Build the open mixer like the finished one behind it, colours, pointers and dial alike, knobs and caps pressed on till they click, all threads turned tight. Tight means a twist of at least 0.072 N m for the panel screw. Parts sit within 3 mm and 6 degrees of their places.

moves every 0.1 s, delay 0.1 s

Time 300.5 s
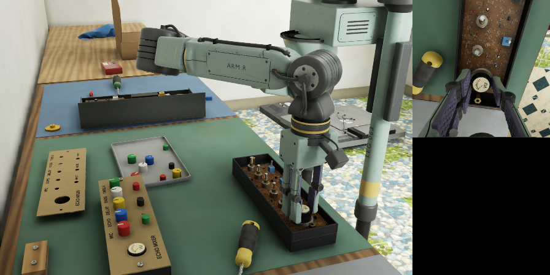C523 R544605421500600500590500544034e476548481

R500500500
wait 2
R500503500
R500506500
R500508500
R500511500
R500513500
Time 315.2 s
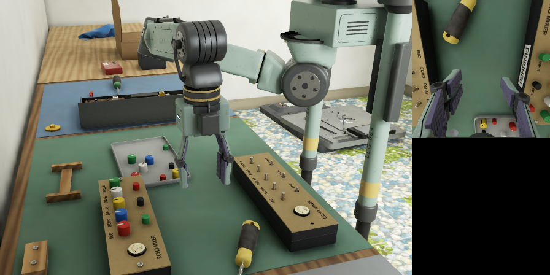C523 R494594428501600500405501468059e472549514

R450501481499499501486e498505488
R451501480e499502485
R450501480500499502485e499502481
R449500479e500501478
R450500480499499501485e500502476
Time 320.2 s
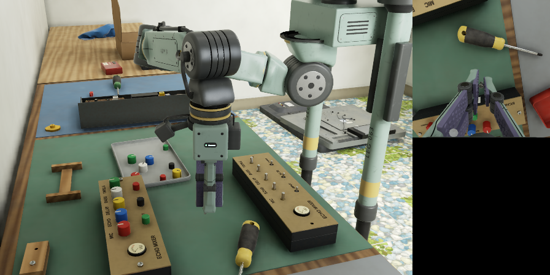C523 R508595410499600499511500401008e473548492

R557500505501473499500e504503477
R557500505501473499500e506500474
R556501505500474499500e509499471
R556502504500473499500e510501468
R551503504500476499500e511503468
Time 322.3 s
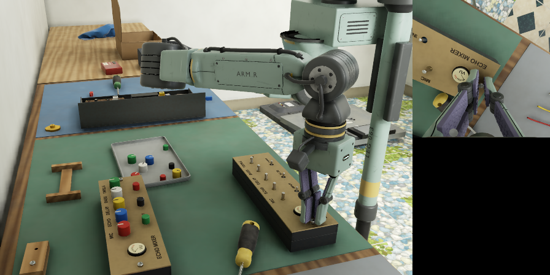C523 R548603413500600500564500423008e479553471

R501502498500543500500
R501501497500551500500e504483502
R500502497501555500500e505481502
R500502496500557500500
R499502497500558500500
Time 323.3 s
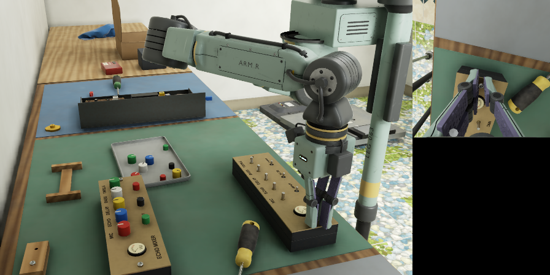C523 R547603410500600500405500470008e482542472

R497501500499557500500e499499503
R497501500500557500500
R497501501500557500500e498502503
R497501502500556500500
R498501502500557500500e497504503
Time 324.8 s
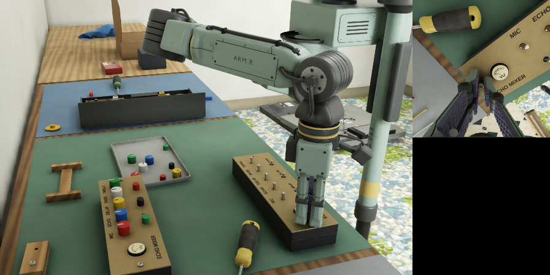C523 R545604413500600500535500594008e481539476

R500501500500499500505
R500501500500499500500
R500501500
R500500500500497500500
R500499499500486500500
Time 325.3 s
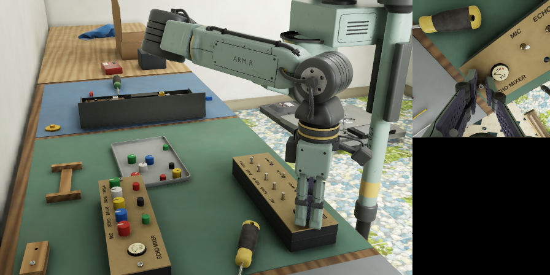C523 R545604413500600500533500594013e481539476

R500498498500472500500
R500497497500457500500
R501497497500447500500e497517493
R501499497500444500500
R501500497500443500500
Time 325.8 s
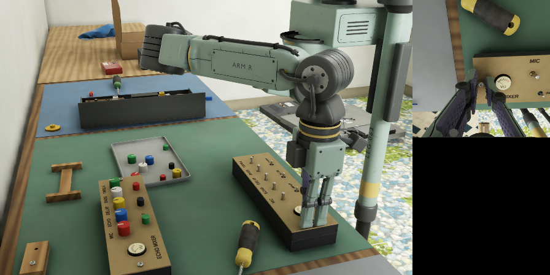C523 R546603411500600500457500590013e479547473

R502500497500441500500e499516492
R503500498500442501500
R503500499500442501500
R503500499500443500500
R503500500500442500500e500503498
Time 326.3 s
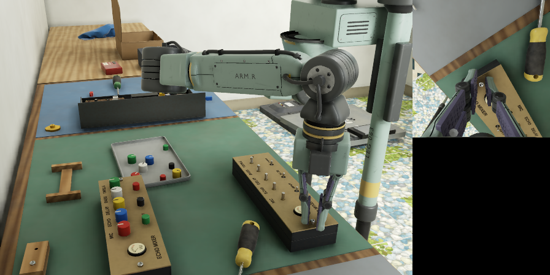C523 R547603410500600500400500505013e479557468

R503500501500443500500e501494500
R503500502500443500500
R503500502500442500500e500502499
R502501502500442500500e501494501
R501500503500442500500
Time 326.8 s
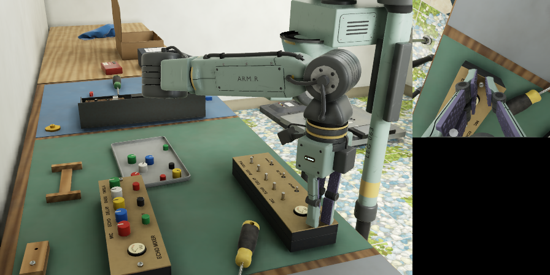C523 R548603411500600500447500415013e480556468

R501500503500442500500e499499502
R500500503500442500500e499497503
R499500503500442500500e499504501
R499501503500444500500e499499503
R499503502500452500500e499495504
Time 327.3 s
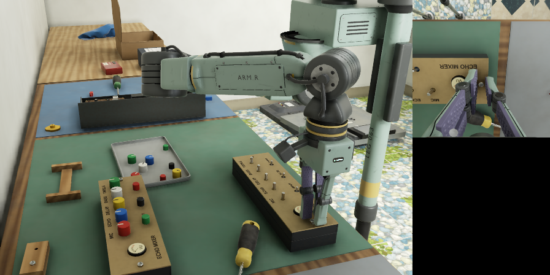C523 R548603413500600500548500412013e479556469

R499504502500463500487
R499503501500479500500
R500501500
hold
R500500500500500500500
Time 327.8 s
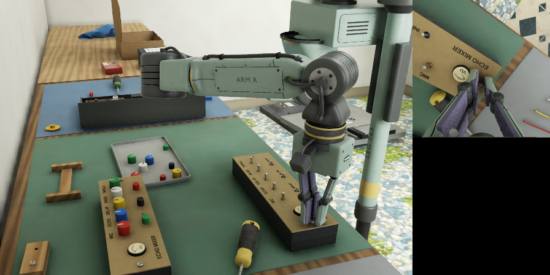C523 R548604413500600500575500434008e479558469

hold
R500500500500502500500
R501500499500514500500
R501500499500529500500e502488501
R501500498500543500500
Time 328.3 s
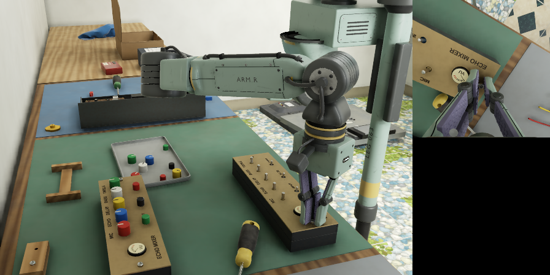C523 R548604413500600500560500420008e479556469

R501500497500552500500
R501500497500556500500e503482503
R500500497500557500500
R499500497500557500500e504479505
R499500497500557500500
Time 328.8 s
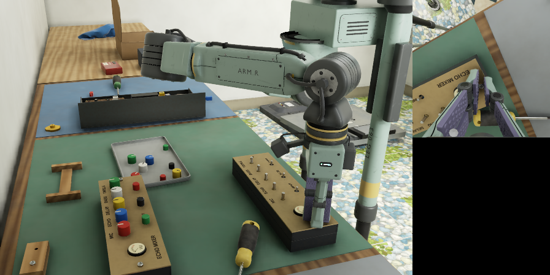C523 R548604411501600500462500407008e480546471

R498500497500557501500
R498500498500556501500e502494500
R497500498500557500500
R497500499500558500500e499500502
R497500500500558500500e499501502
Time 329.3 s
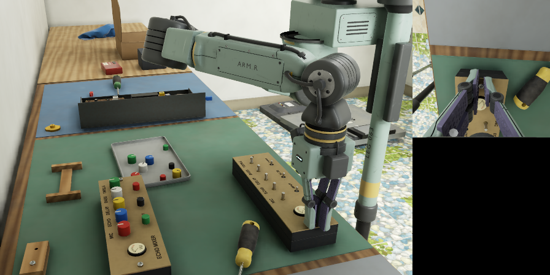C523 R547604410500600500401500487008e481542472

R497500500500558500500e499499503
R497500501500557500500e499501502
R497500501500557500500
R498500502500558500500e498503502
R498500502500558501500
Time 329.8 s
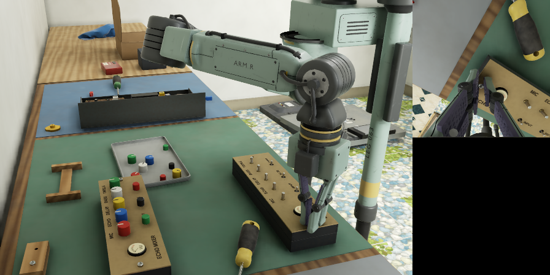C523 R546604411500600500441500581008e481542474

R499500503500557500500e500497503
R499500503500556500500e499500503
R500500502500549500500
R500500502500537500500
R500500501500521500500
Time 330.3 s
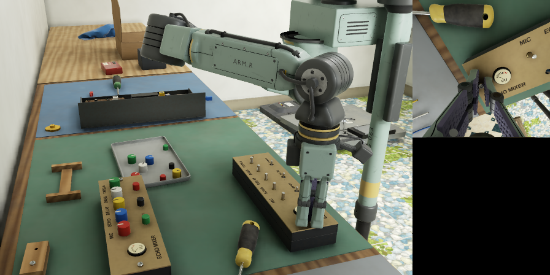C523 R545604412500600500528500596008e481540476

hold
R500500500500501500500
hold
hold
R500500500500500500510
R500500500500500500505
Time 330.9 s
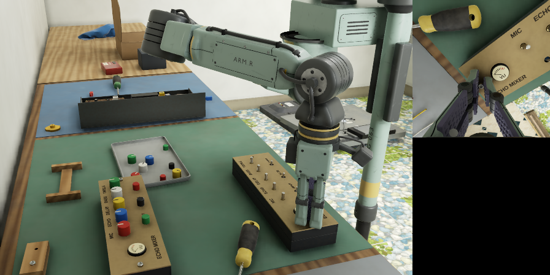C523 R545604413500600500535500594008e481539476

hold
R500500500
R500500500500497500500
R500498499500486500500
R500497499500472500500
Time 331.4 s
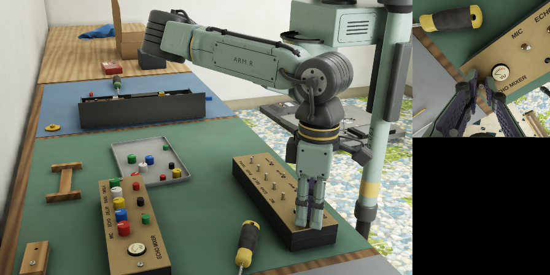C523 R545604412500600500527500596013e481540476

R500497498500457500500
R500497497500447500500e497517493
R501499497500444500500
R501500497500442500500
R502500497500442500500e499517492
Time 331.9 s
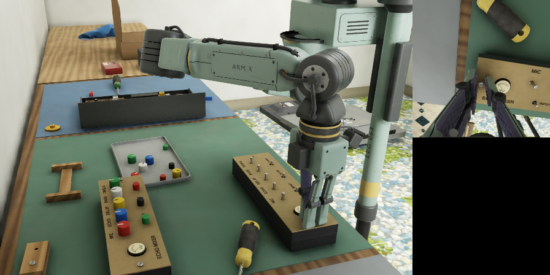C523 R546603411500600500438500579013e479550472

R503500498500443501500
R503500499500443501500
R503500499500442500500e500516493
R503500500500442500500e501500498
R503500501500442500500e501497499
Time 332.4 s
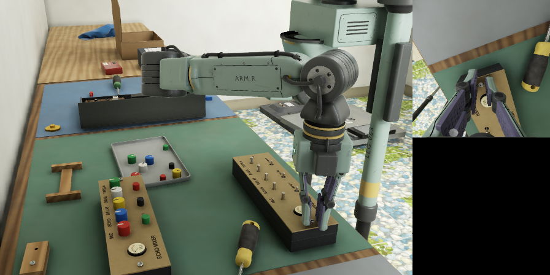C523 R547603410500600500401500484013e479556468

R503500501500443500500e500504498
R503500501500442500500e500498500
R502500503500442500500e500497501
R501500503500442500500e500504499
R501500503500442500500e499499502
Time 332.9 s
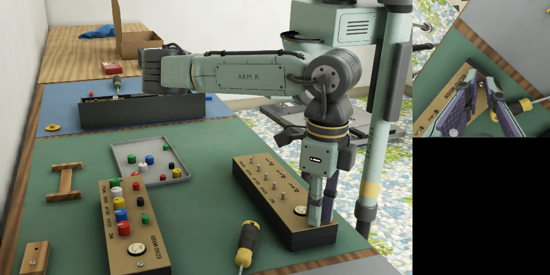C523 R548603412500600500467500406013e479557468

R500500503500443500500e500497502
R500500503500442500500e499503501
R499501503500444500500e499498503
R499503502500452500500e499498503
R499504502500464500487
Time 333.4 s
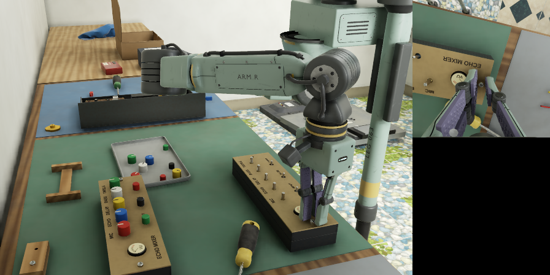C523 R548603413500600500561500421013e479556469

R499503501500479500500
R500501500500493500500
R500500500
hold
hold
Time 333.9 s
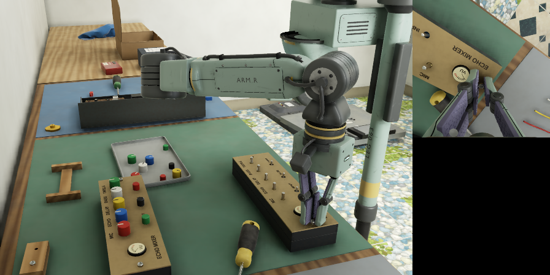C523 R548604413500600500575500434008e479558469

R500500500500502500500
R500500499500514500500
R501500499500529500500e501491501
R501500498500543500500
R501500497500552500500e503482502
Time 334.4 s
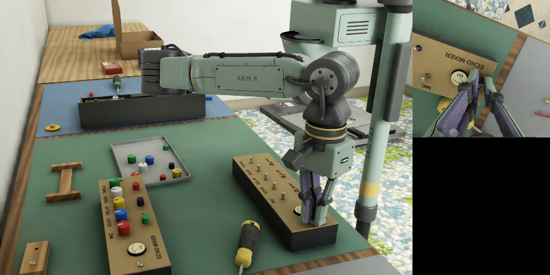C523 R548604413500600500544500410007e479555469

R500500497500556500500
R500500497500557500500e504479504
R499500497500558500500
R499500497500557500500e504480504
R498500498500557500500
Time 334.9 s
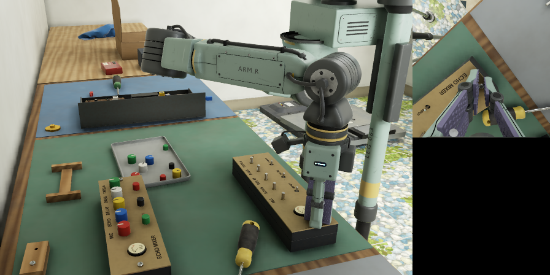C523 R548604411500600500444500417007e481544471

R497500498500557500500e502493502
R497500499500558501500
R497500499500558501500e501495502
R497500500500557500500e499502501
R497500501500557500500
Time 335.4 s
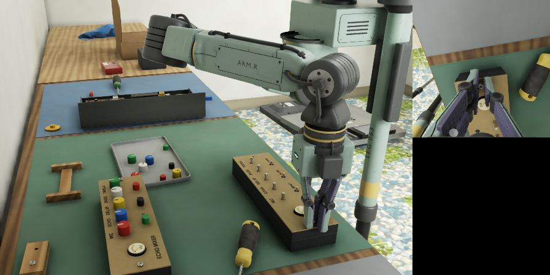C523 R547604410500600500400500509007e481542473

R497500501500558500500e498502502
R497500502500558500500
R498500502500558500500e498503502
R498500503500558500500e499501503
R499500503500558500500e499500503
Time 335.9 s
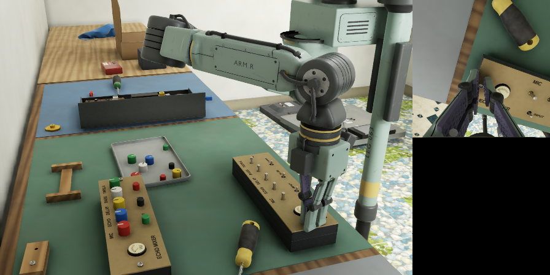C523 R545604411500600500459500591007e481542474

R500500503500556500500e499501502
R500500503500548500500
R501500502500538500500
R500500501500521500500
R500500500500507500500
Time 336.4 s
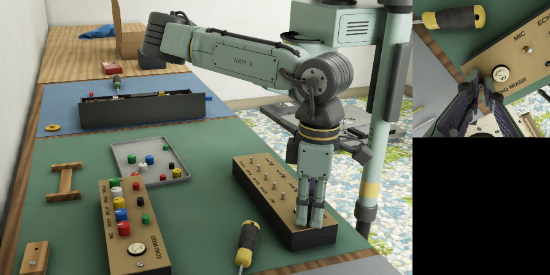C523 R545604413500600500534500594007e481539476

hold
hold
R500500500500500500510
R500500500500500500505
hold
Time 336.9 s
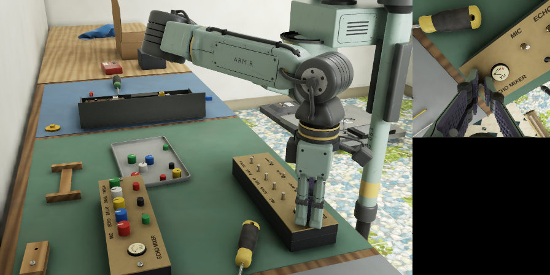C523 R545604413500600500535500594014e481539476

hold
R500499500500492500500
R500497499500479500500
R500497497500464500500
R500497497500452500500e497515494
